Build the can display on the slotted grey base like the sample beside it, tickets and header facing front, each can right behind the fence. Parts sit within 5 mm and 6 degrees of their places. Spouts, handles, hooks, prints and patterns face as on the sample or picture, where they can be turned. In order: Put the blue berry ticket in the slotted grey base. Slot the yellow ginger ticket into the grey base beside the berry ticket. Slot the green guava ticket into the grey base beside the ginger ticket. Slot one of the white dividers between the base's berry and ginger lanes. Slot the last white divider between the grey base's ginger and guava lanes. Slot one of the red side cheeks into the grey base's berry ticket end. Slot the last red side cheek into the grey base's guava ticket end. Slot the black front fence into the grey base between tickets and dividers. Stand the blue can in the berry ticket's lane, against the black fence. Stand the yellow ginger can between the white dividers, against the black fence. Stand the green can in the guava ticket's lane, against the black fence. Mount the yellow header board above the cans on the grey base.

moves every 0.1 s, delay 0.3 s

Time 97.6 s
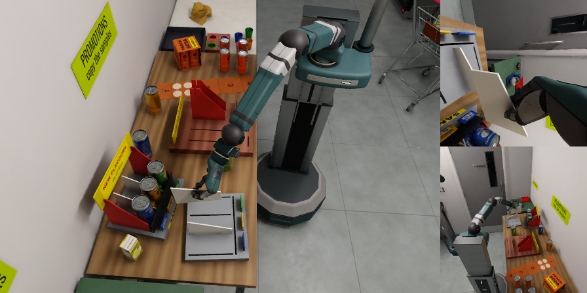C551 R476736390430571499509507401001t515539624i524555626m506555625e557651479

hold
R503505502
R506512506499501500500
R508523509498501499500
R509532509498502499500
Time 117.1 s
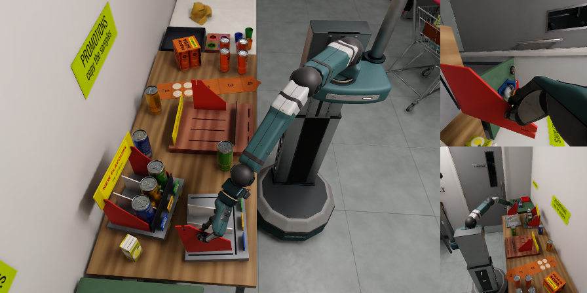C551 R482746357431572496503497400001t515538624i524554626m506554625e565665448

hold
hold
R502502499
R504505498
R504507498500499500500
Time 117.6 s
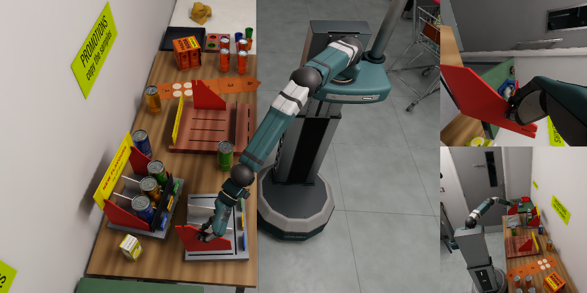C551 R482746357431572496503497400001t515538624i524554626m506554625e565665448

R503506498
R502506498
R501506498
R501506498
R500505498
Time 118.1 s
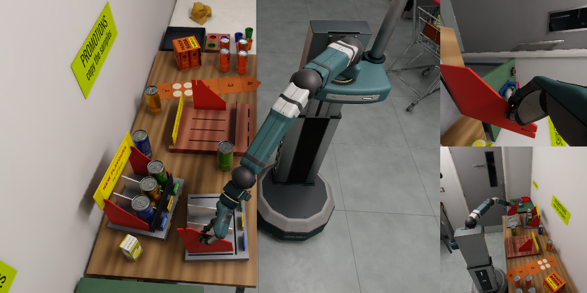C551 R483749356431572495504497400001t515538624i524554626m506554625e565666447

R498506499
R497507500
R498508501
R500508501
R503508501
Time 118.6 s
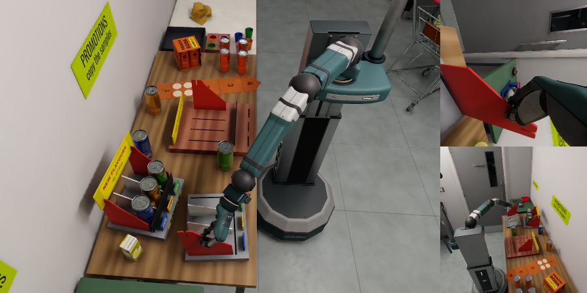C551 R483752355431572495504497400001t515538624i524554626m506554625e565670447

R504506501
hold
hold
Rt499507498m500498499
hold
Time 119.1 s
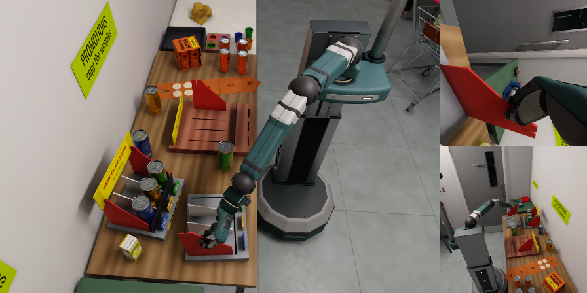C551 R483756356431572495504497400001t515538624i524554626m506554625e565673446

hold
R503501501
R506503503
R508503504
R507503504
R504501502500500500500
R501500500
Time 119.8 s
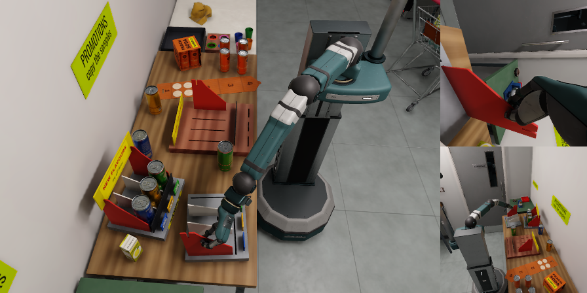C551 R485757357431572495504496400001t514538624i524554626m506554625e565671446

R500500496501499500500
R501500493t500505499m500499500
Rt500502500i500499500
R501499498t500499500i500501500m500501500
Rt500497500i500503500m500503500
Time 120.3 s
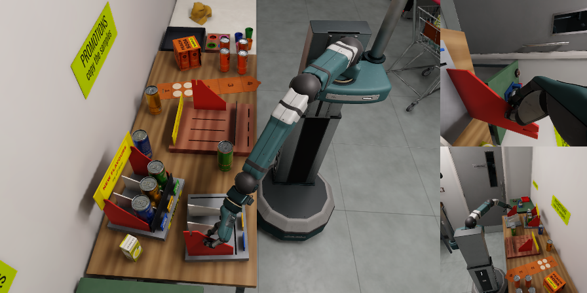C551 R486758357431572494505497400001t514538624i524554626m506554625e565671446

R500498500t500495499i500507500m500505499
R500495500t500493500i500509500m500507500
R500491500t500496499i500506499
R500483500t500498500
R500476500t501496500i500504500m500505500
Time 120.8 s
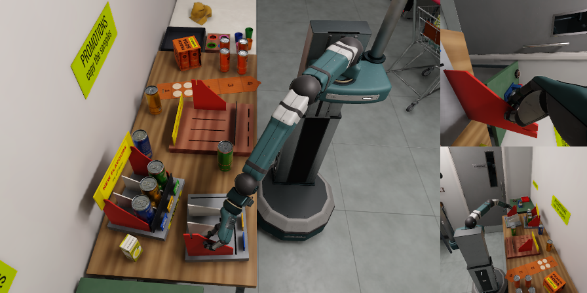C551 R486757355431572494505497400010t515534624i524559626m506558625e566671446

R501473499500499501500i500504500
R502472497501498502500
R504470495502497503500t500498500
R504468495502496504500
R504473496501497504500
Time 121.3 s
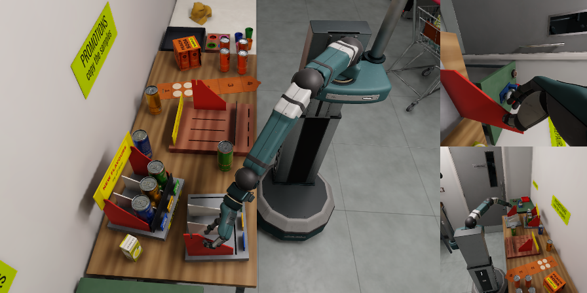C551 R486748355430572494506497400022t515529624i524566625m506566625e566664447

R502481497501498503500
R501490498
R500497499
R500500500500500500500
hold
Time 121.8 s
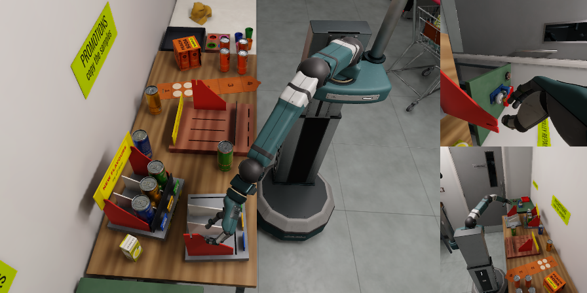C551 R488734353427568492511500401025t515527624i524567625m506567625e569656448

hold
B497500499
B491500499
B483500497
B476500496
B469500495
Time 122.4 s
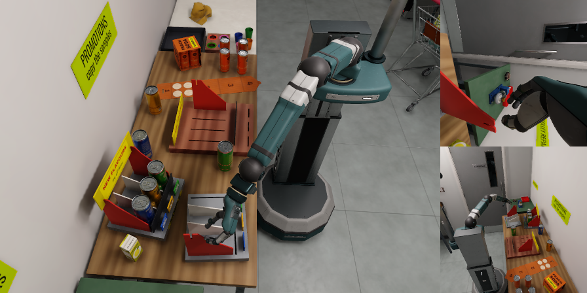C551 R488733353427567492512500401025t515527624i524567625m506567625e569655448

B463500494
B457500493
B451500492
B446500492
B441501491
